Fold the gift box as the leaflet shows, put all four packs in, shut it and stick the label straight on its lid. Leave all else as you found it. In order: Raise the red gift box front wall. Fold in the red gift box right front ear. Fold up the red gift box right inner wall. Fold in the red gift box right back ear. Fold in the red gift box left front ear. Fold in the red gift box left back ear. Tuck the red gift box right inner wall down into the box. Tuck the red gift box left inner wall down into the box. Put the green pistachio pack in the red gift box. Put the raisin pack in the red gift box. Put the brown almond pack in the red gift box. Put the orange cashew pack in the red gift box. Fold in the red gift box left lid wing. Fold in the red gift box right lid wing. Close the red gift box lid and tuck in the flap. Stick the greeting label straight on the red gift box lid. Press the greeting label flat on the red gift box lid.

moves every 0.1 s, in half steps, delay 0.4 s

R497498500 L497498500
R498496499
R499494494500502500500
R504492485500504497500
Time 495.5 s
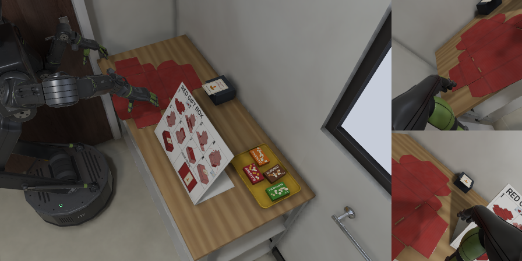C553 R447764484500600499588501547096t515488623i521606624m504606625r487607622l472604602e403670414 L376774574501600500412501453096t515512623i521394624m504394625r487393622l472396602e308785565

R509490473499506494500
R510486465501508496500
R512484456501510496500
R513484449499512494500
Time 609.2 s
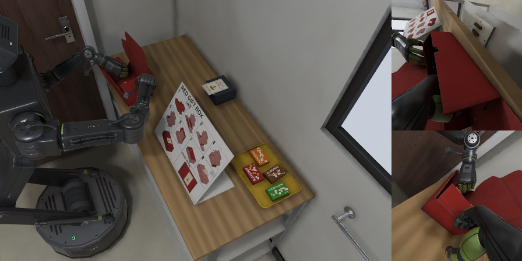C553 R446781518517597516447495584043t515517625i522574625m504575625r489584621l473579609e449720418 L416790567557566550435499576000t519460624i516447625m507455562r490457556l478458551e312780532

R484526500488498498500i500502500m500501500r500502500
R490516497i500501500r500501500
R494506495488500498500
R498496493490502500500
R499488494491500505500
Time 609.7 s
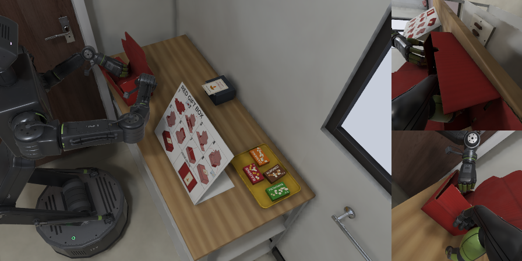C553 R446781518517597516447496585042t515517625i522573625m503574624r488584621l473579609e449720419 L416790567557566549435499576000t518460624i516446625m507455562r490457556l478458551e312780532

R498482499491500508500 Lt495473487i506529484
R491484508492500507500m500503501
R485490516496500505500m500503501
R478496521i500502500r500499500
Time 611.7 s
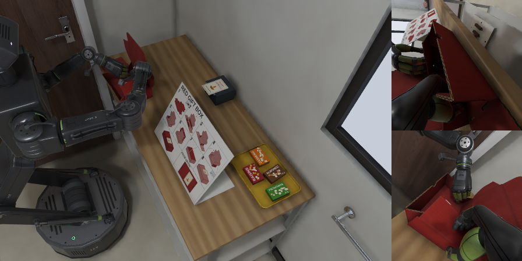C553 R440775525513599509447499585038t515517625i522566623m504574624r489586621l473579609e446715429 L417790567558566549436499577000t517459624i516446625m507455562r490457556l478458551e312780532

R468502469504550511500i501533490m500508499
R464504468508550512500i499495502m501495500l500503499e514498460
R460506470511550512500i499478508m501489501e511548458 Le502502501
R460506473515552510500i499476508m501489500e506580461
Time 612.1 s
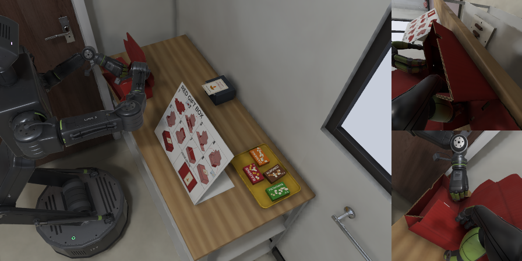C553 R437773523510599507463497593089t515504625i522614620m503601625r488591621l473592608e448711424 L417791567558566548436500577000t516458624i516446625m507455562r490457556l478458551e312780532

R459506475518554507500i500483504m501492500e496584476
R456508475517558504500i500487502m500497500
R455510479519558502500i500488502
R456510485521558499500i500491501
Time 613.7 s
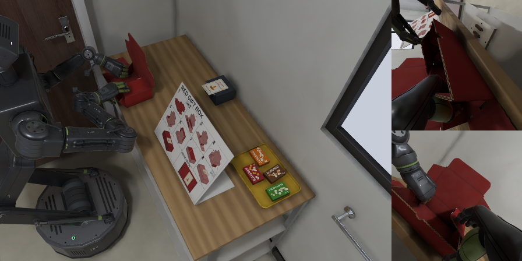C553 R415779514538584539559445559075t515501625i522590626m504592625r488593621l472595607e437748426 L417791566558566548436500577000t515458624i516446625m507455562r490457556l478458551e312780532

R519498508497506503500
R522498510495504503500
R522498510493502505500i499500501
R520500511494502508500
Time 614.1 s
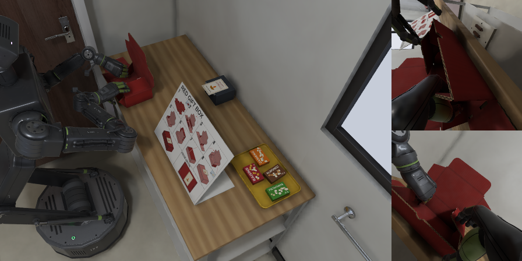C553 R416779514539584538560446559076t515501625i521592625m504592625r488593621l472595607e436749426 L417791566558566548436500577000t515458624i516446625m507455562r490457556l478458551e312780532

R520500511494500508500
R518500509495500506500r500496500l500497501
R518502509495500506500t500506500i501496500m500498500r500494500l500495502e506486502
R518504509492500507500t501511501i501494500m500497500
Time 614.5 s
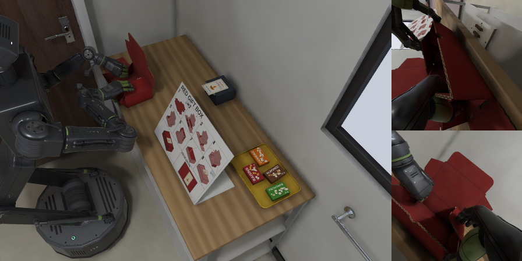C553 R420779517536587534564451560078t515500624i521593625m504592625r488593621l472595607e437747427 L417791566558566548436500577000t515458624i516446625m507455562r490457556l478458551e312780532

R517504508492500507500t501512501
R511504506t501510501m500498500r500498500l500497500
R503504503t502507501i501495501l500498500
Rt502505500i501496500m500499500
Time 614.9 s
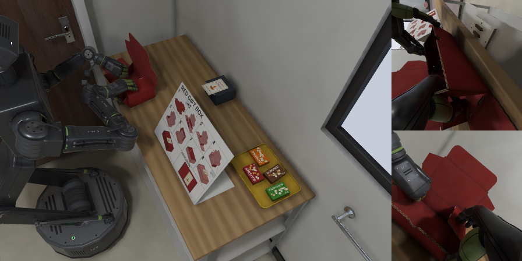C553 R424779519532590530566456561077t514500624i520593625m504591625r488588621l472590609e438745427 L417791567558566548436500577000t515458624i516446625m507455562r490457556l478458551e312780532

Rt502504500
R499504502497498503500t502503500i501498500
R500504500502496507500t501503501i501498501 L498502496492500509500
R500506497510492513500t501503501m500500501 L497498500486496517500
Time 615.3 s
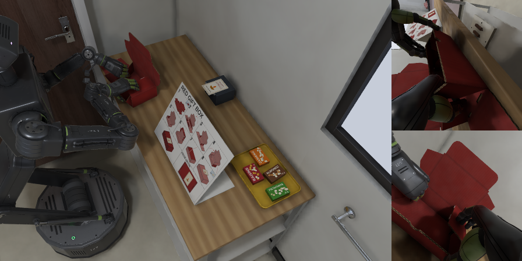C553 R426779519531591529566458562076t514500624i520593625m504591625r488586621l472588609e438744427 L417791567558566548436500577000t515458624i516446625m507455562r490457556l478458551e312780532

R501506496513488518500t501503501 L496496502481496521500
R504508495515488520500 L493496505481498521500
R503510497515488520500t501504500 L492496507482500522500
R501510496515488520500t501506500i500497500 L488496508484500520500e523486526
R500510497510492516500 L487498510485500516500
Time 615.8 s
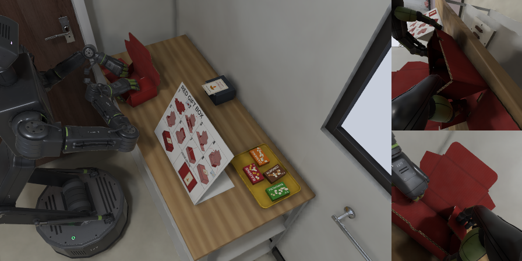C553 R426779519525590535566458562077t514500624i520592625m503591625r488586621l472588609e440746421 L416790567552573545435500576000t515458624i516446625m507455562r490457556l478458551e315778536

R498508499504496508500t501504500i500499500 L488498511486500514500
R498508499t501502500 L491498508491500511500t500475488i506529483
Rt501501500i500501500
Ri500501500
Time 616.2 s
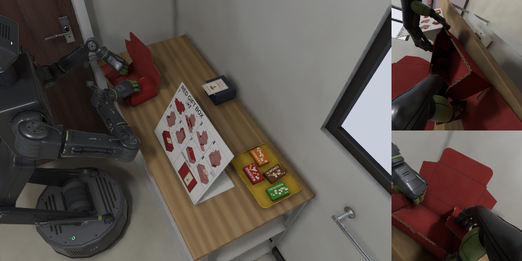C553 R426779519511587548567458562074t514502624i521590625m504592625r488586621l472588609e441748413 L413790569541584535434500575000t513458624i516446625m507455562r490457556l478458551e319775542

hold
hold
R499508502499498502500t500509501i500496500m500496500
R500508503500498500500t501520500i500490500m500493500
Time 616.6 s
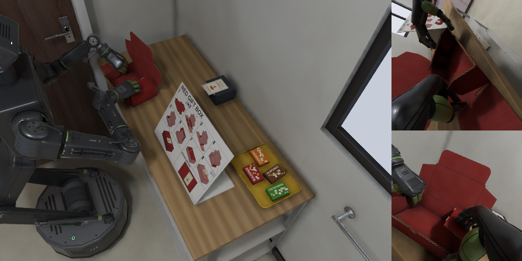C553 R426779519510587549566458561074t515502624i521590625m504592625r488586621l472588609e441748412 L412790571536588531434501575000t512458624i517447625m507455562r490457556l478458551e320774544

R502508504503500500500t502531498i500485500m500490500 Lt502474488
R502506504504500498500t502527497e499502502
R502504501504498495500t502525494i500485498m500484499r500494501l500494500
R503502503504498495500t501513496m501484498r500485501l500486500
R504502501505500497500t500503499i500495499m500487499r500484500l500485500
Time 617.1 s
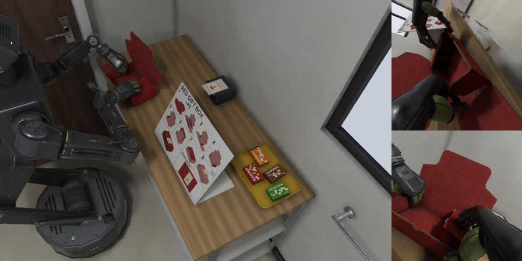C553 R427780520511586550566456561052t515517625i521581626m504588625r488586621l472588609e441749412 L412790571536588531434501575000t512458624i517447625m507455562r490457556l478458551e320774544

R503502503505500497500t500495501i500501501m500493500r500486500l500489500 Lt503474488i505527485
Rt500496501i500503501r500491499
Rt500497501i500503501m500500501r500497499
Rt500497501r500497499
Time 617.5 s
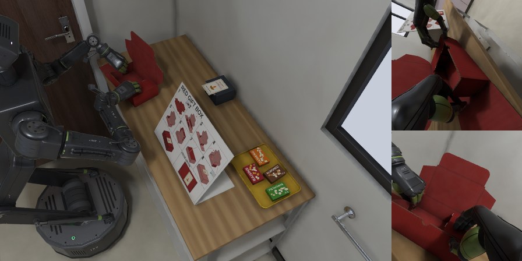C553 R428780521514584553563451560024t516530622i521567624m504573624r488579623l472575609e440749412 L412790571536588531434501575000t512459624i517447625m507455562r490457556l478458551e320774544

R500506497t500497501i500502500m500501500r500498499
Rt500497500i500502500r499499500 Lt504474487i505527485
hold
Rt499498500r499500500
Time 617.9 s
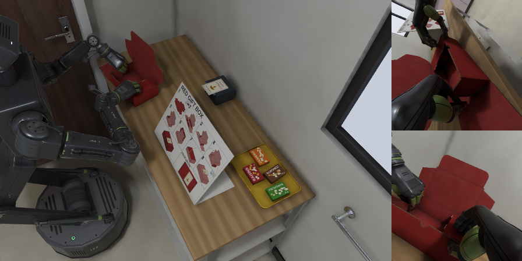C553 R428780521515583554563450560031t515525624i521570625m504571625r488576622l472570609e440750412 L412790571536588531434501575000t513459624i517447625m507455562r490457556l478458551e320774544

hold
Rm500501500
Ri500501500
hold
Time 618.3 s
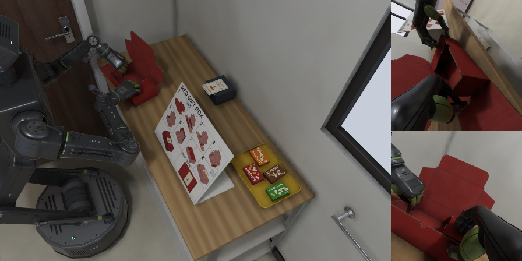C553 R428780521515583554563450559036t516521624i521572625m504572625r488576622l472570609e440750412 L412790571536588531434500575000t513459624i517447625m507455562r490457556l478458551e320774544

L497502497507498495500
L495504496513496487500
L495504496517496483500t505473487
L495504496518494481500
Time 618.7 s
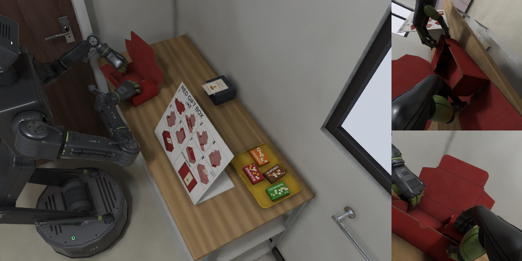C553 R428780521515583554563450559038t515520624i521573625m504573625r487577622l472570609e440750412 L412790571536588531434500575000t513459624i517447625m507455562r490457556l478458551e320774544

Rr500499500 L495506496519496482500
L495508496519498482500
Rr500499500 L495508496513500487500
L497508497
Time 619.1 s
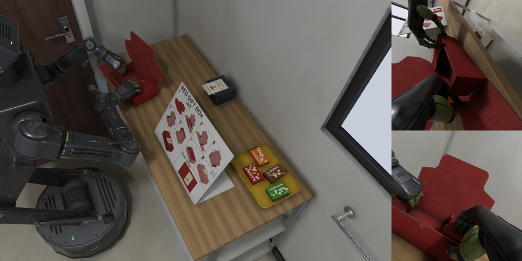C553 R428780521515583554563450559038t515519624i521573625m504573625r487577622l472570609e440750412 L411790571545579542431501573000t513459624i517447625m507455562r490457556l478458551e314777538

Rr500499500
hold
hold
R507496498472498509500r499500500e508480519
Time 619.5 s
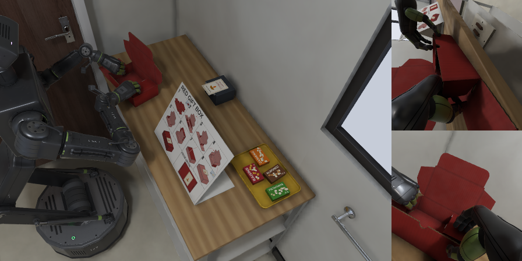C553 R428780521515583554563450559038t515520624i521573625m504573625r488577622l472570609e440750412 L411791571551571548431501572000t514459624i517447625m507455562r490457556l478458551e310779533

R511490499443494516500t500499500i500501500m500501500r499500500l500503500 Lt506473487i505526486
R514486501431484516500t500498500i500503500m500503500r500501500l500508500
R517486504431476516500t500497500i500504500m500504501r500501500l500509500
R522486505442462512500m500504501
R526488506454448506500m500505501
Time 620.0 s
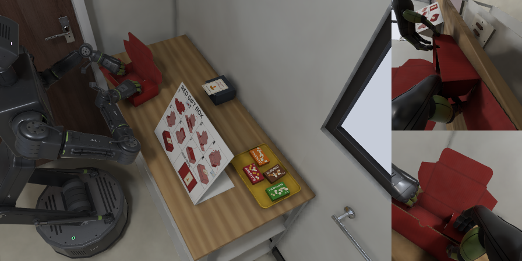C553 R429779521509593537564466569038t515520624i521573625m504573624r487577621l472570609e442744417 L411791571551571548431501572000t514459624i517447625m507455562r490457556l478458551e310779534

R526494506470438499500m500505501
R523498506486432492500m500505501
R522500508497428487500m500503501
R522498508503428487500
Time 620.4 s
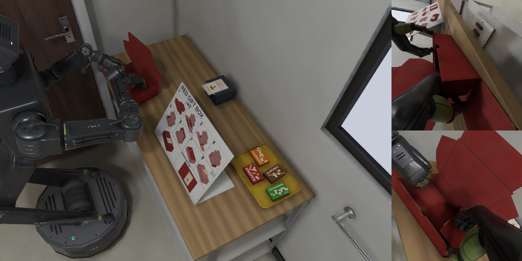C553 R433777521497600494542507591044t515517624i521577625m504575624r487578621l472579609e445726427 L411791571551571548431501572000t514459624i517447625m507455562r490457556l478458551e310779534

R521502506510432488500m500500501
R520504504519434489500m500498500
R520510504525438494500 Lt507473487i505525486
R517514504526444500500m500498499
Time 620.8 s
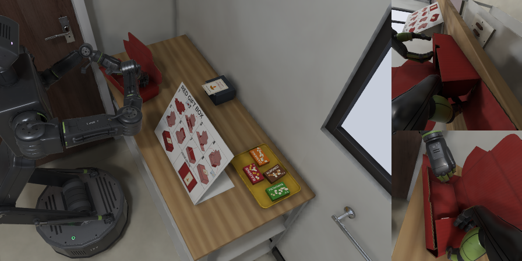C553 R439777522509599490491511599046t515517624i521576625m504579626r487578621l472579609e445724429 L411791571551571548431501572000t514459624i517447625m507455562r490457556l478458551e310779534

R510520503518460499500i500500501
R502524504508478496500i500500501
R495526503496490492500
R493526502489496491500
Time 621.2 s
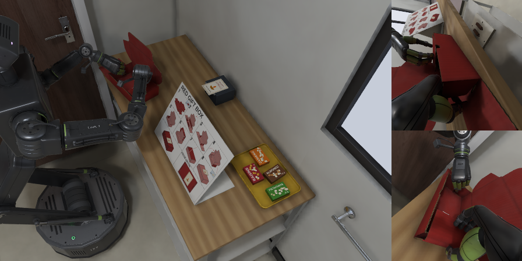C553 R443779524513598513448496586045t515517624i521577625m504578625r487578621l472579609e444731425 L411791571551571548431501572000t514459624i517448624m507455562r490457556l478458551e310779534

R494516501491500492500
hold
Ri500499499
hold
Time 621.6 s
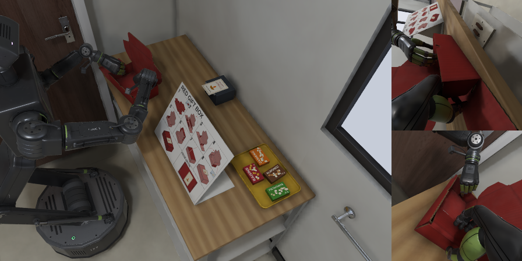C553 R443784526515598514439498579046t515517624i521578626m504577625r487578621l472579609e442734428 L411791571551571548431501572000t515459624i517448624m507455562r490457556l478458551e310779534

Ri500499499
hold
R498502499501500498500t500507500i501500500m500493500r500493500l500496500
R498508499503500487500t500504500i500499500m500499500r500494500l500495500 Lt507472487i505524487
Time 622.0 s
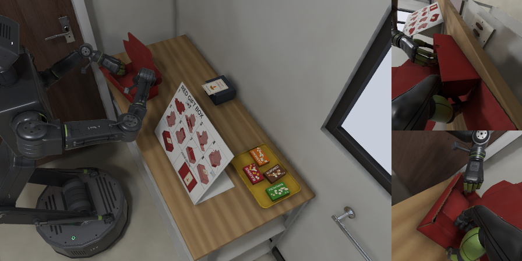C553 R443785526517598513440500580045t515517624i521577625m504577625r487578621l472579609e442733429 L411791571551571548431501572000t515459624i517448624m507455562r490457556l478458551e310779534

R501514498506500477500t500506499i500497500r500496500e506494489
R503514500507500472500e506492489
R503514500507500472500t500506499i500495500m500498500r500498500l500498500e505496491
R503512503507498475500t500504500l500498500e503498497
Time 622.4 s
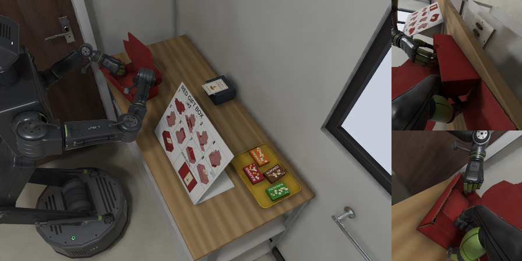C553 R443786526520597513440502580040t515520624i521577625m504574625r487573621l472576609e443734428 L411791571551571548431501572000t515459624i517448624m507455562r490457556l478458551e310779534

R506512502504496475500t500504500l500498500
R509510502504498475500t500506500i500496500m500498500r500498500l500498500
R509510502505498478500t500507499i500495500m500497500r500498500l500497500 Lt508472486
R506506499503498487500t500508498i500494499m500497499r500497500
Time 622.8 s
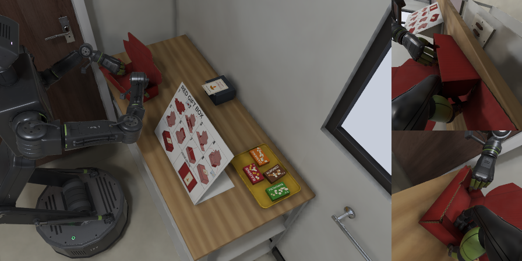C553 R444789526539590518440510580036t515523624i521574625m504574625r487571621l472573609e444732426 L411791571551571548431501572000t515459624i517448624m507455562r490457556l478458551e310779533

Rt500509498i500493499m500496499r500497500l500497500
Rt500509498i500493499
Rt501510498m500497500
Rt501511498i499493499m500497500r500498500l500498500
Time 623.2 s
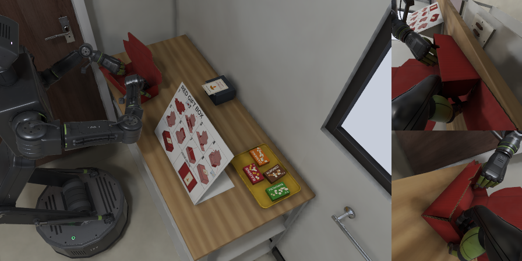C553 R446790527552583521441517579029t515527624i521571625m504571625r487568621l472570609e444733426 L411791571551571548431501572000t515459624i517448624m507455562r490457556l478458551e310779533

R500496497502500501500t501512497i499493498m500497500
R501496496506500505500t501514497i499491498m500497500r500498500l500497500
R502496494509500508500t501515496i500490498m500497500r500498500
R502494494509500508500t501515495i500489497m500497499r500498500
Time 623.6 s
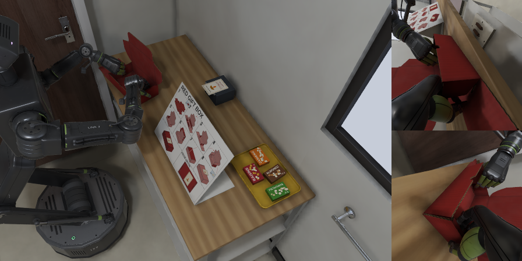C553 R447791527552583521441517579023t515529623i521568625m504567624r487566621l472568609e444733426 L411791571551571548431501572000t515459624i517448624m507455562r490457556l478458551e310779533

R503494493509500508500t502516495i500486496m500495498r500498500l501498500
R503496493509500508500t502517495m500494498r500498500
R503496493509500505500t502517495i499485496 L498506499
R505494491509500505500t502517494i499484496m500493498l500499500
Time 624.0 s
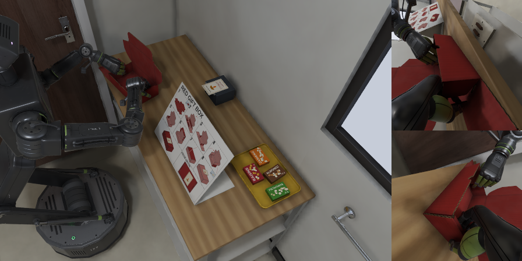C553 R447790526549584526441510580019t515532623i521568625m504565625r487563621l472565609e444734423 L411791571551571548431501572000t515459624i517448624m507455562r490457556l478458551e310779533

R506496492506500505500t502518493i499483495m500492497r501496499
Rt502519493i499482495m500491497l500499500 L498506499503500500500
Rt503520493i499482494m500491497l500499500
Rt503521492i500482494m500491497l500499500
